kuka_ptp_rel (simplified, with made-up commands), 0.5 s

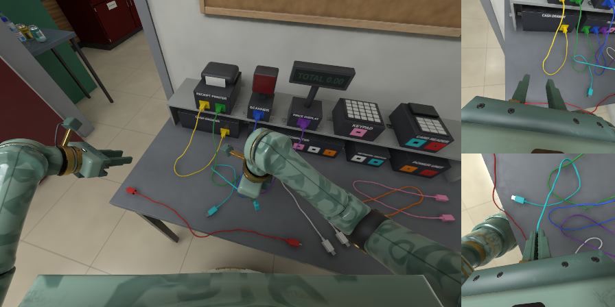R joints 34 15 -51 120 98 -147 56, 345 -39 151, 6 16 -99, 94 -33 1, 4. L joints -3 36 14 124 85 -92 8, 431 325 197, 58 -37 -72, -54 -84 0, 34. Torso joints 400. Base. Head 0 53. Camera 120 0 628, 60 0 -80, 0 -100 0

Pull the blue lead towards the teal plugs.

R: PTP_REL {A1 -9.05, A2 6.99, A3 1.18, A4 1.29, A5 -13.75, A6 14.65, A7 -25.25}
R: GRIP(6.0)
L: PTP_REL {A1 0.05, A2 0.06, A3 0.01, A4 -0.01, A5 0.07, A6 -0.03, A7 0.05}
